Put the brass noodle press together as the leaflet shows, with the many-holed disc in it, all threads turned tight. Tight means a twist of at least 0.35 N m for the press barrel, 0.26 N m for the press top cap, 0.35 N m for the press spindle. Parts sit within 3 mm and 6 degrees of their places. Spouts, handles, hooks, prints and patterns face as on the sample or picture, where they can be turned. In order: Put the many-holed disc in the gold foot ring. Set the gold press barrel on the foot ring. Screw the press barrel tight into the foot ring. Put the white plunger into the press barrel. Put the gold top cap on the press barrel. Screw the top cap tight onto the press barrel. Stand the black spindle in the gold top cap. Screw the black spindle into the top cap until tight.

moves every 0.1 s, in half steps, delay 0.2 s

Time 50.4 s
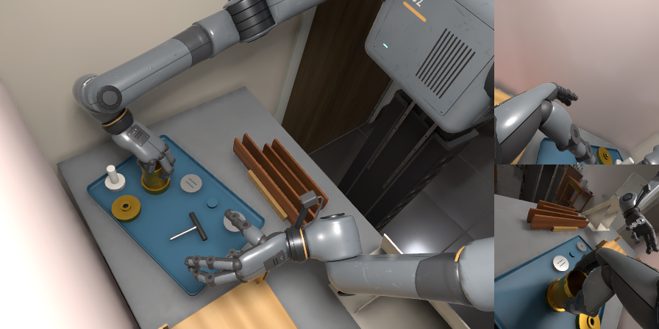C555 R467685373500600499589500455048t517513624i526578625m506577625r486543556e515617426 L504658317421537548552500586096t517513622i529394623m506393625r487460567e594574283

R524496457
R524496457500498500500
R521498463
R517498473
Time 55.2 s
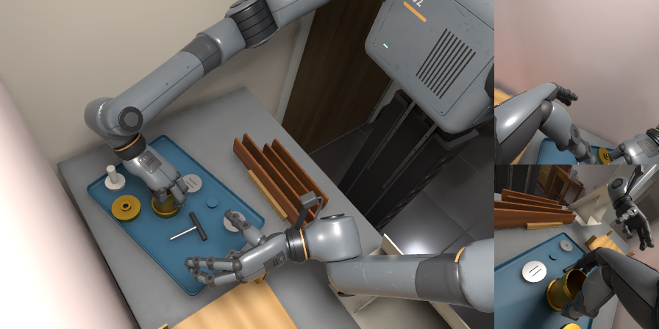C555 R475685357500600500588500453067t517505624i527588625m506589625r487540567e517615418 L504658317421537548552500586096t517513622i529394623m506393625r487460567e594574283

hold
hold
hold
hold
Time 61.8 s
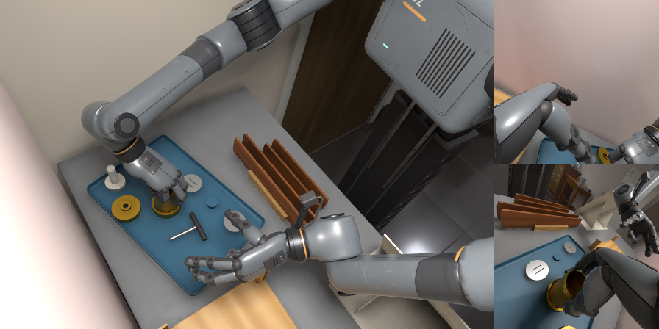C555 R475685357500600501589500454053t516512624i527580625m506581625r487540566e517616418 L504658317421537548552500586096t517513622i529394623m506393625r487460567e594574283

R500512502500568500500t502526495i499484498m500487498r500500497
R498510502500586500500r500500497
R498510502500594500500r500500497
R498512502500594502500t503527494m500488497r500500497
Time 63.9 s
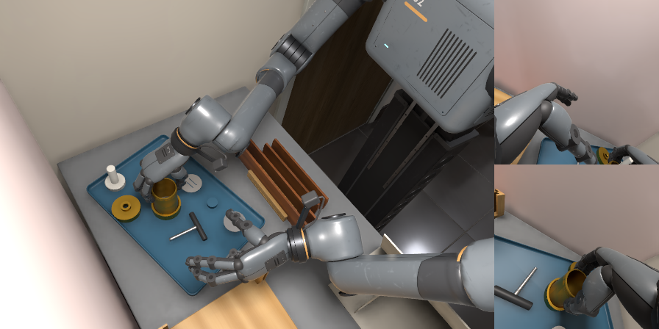C555 R474686358499600500409499458049t517513624i526579625m506578625r487542557e547650442 L504658317421537548552500586096t517513622i529394623m506393625r487460567e594574283

R498504502500470500500t500498500i500502500m500503500
R500500500502440500500t500495500i501505500m500506500r500499502
R502500498502412498500t500492500i501507500m500508500r500499505
R502498498500402498500t500495500r500498506
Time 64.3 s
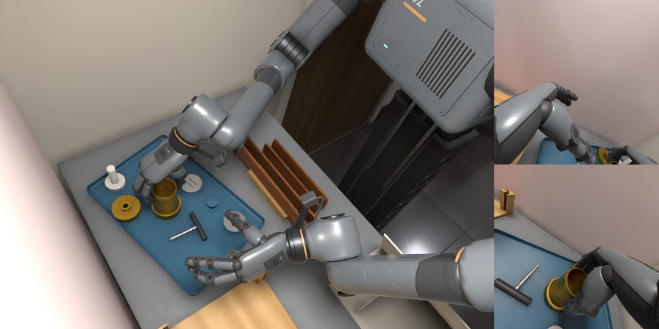C555 R474687358500600501418500443055t517510624i527582625m506581624r487542557e543649447 L504658317421537548552500586096t517513622i529394623m506393625r487460567e594574283

R502496498498400498500t500498500r500499506
R500496498498400498500r500500505
R500496496500400498500t500501500r500500503
R502494496500398496500r500500502
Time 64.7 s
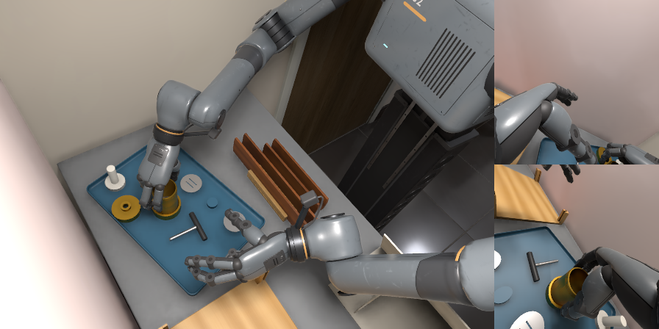C555 R475687358499600501468501405067t517504624i527588625m506588624r487540563e533641452 L504658317421537548552500586096t517513622i529394623m506393625r487460567e594574283

R500494496500398496500
R500494496500398498500
R502494496500402498500
R502494496500418498500
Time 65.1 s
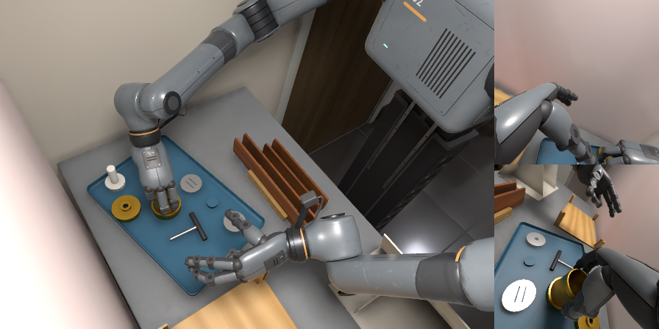C555 R475686357499600501551501414067t517505624i527588625m506588624r487540567e518625437 L504658317421538548552500586096t517513622i529394623m506393625r487460567e594574283

R502494496500440498500
R502496500502466498500
R502498500502488500500
hold
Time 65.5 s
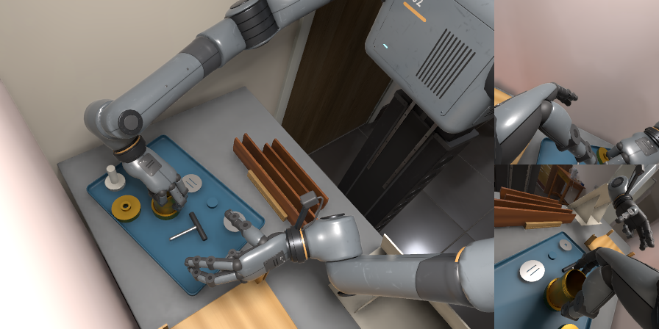C555 R475686355500600500588500453067t517505624i527588625m506588624r487540567e517614416 L504658317421537548552500586096t517513622i529394623m506393625r487460567e594574283

hold
R500500502
hold
hold
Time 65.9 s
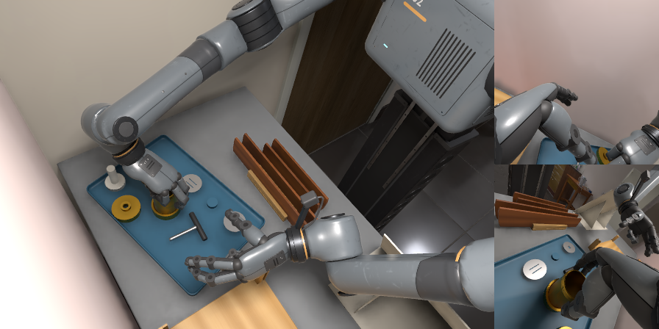C555 R475686356500600500589500455067t517505624i527588625m506588624r487540567e517614416 L504658317421537548552500586096t517513622i529394623m506393625r487460567e594574283

Re506506492
hold
Re510510488
hold
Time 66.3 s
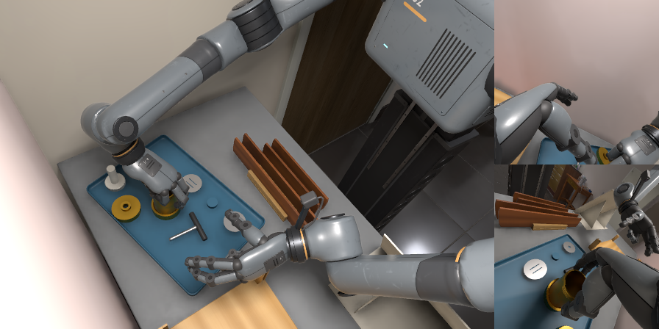C555 R475686356500600501589500455067t517505624i527588625m506588624r487540567e518615415 L504658317421537548552500586096t517513622i529394623m506393625r487460567e594574283

hold
hold
Rm500499500
Rt500506500i499494500m500494500
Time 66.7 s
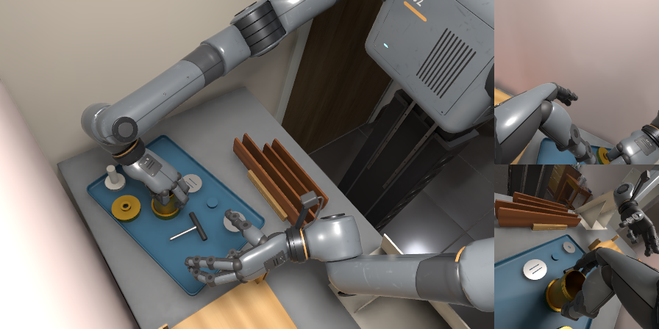C555 R475686356500600501589500455067t517505624i527588625m506588624r487540567e519615414 L504658317421537548552500586096t517513622i529394623m506393625r487460567e594574283

R498500502498502500500t500512500i499489500m500488500
R498500504t500511500i499489500m500488500
Rt500499500i500497500m500501500
Rt501506500m500500499r500500499
R500504500500502500500t502517498i500494499m500495498r500500497
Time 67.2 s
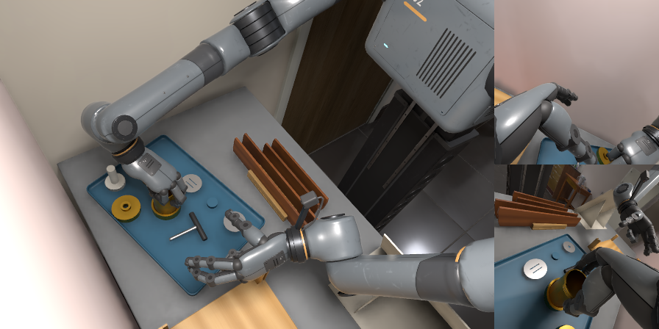C555 R475686356500600500589500454051t516512624i527580625m506578625r487540567e519616415 L504658317421537548552500586096t517513622i529394623m506393625r487460567e594574283

R500508500500520500500t503526495i499489498m500489497
R502510500500546500500t503524496m500490498r500500497
R502510502500570500500t502526495i499484498m500487498r500500497
R502510502500588500500r500500497
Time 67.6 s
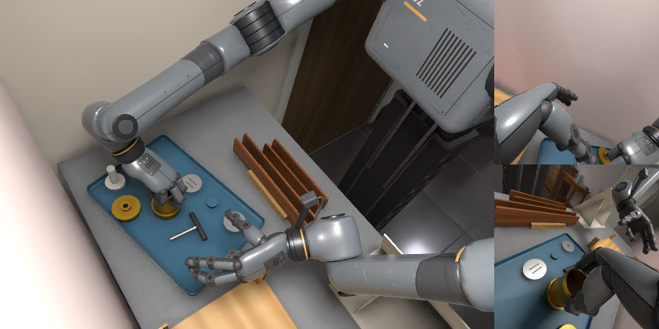C555 R475686356500600500583500445048t516515623i527580624m506578623r487540564e520622422 L504658317421537548552500586096t517513622i529394623m506393625r487460567e594574283

R502510502500594500500i499485498r500500497
R502510502500596500500t504527494r500500497
R502510502500598500500
R502510502498596500500r500501498
